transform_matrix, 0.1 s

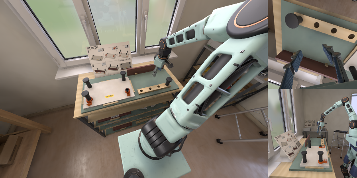R 478 -244 180, 25 -12 -96, -49 84 -23, 71. Base. Head -17 52. Camera -8 112 676, 59 -18 -79, -30 -95 0
matrix: -0.837 -0.488 0.247 0.478 -0.526 0.841 -0.123 -0.244 -0.148 -0.232 -0.961 0.180; gripper: 0.071
base: 0.000 0.000 0.000
head: -0.304 0.906

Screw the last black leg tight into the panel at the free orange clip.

matrix: -0.772 -0.615 0.162 0.459 -0.632 0.768 -0.100 -0.280 -0.063 -0.180 -0.982 0.178
